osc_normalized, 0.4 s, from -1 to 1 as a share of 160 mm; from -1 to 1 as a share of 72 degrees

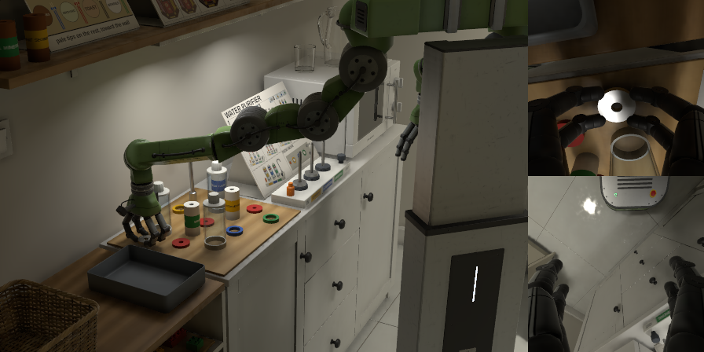R 366 -129 971, 0 0 -100, 0 100 0, 126, tips 18 -74 147, 18 74 147, -18 74 147, -18 -74 147. L 313 715 818, 0 0 -100, 81 59 0, 26, tips 19 22 130, 18 -21 131, -18 -20 130, -18 21 131. Base. Camera -1525 891 1749, 89 -25 -38, -27 -96 -1

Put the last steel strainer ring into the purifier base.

[0.000, 0.000, 0.000, 0.000, 0.000, 0.000, -1.00, 0.000, 0.000, 0.000, 0.000, 0.000, 0.000, 0.000, 0.000, 0.000, 0.000, 0.000, 0.000, -0.001, 0.000, 0.084, 0.000, 0.000, 0.000, 0.81, 0.000, 0.000, 0.000, 0.000, 0.000, 0.000, 0.000, 0.000, 0.000, 0.000, -0.006, -0.005, 0.000, 0.000, 0.000]
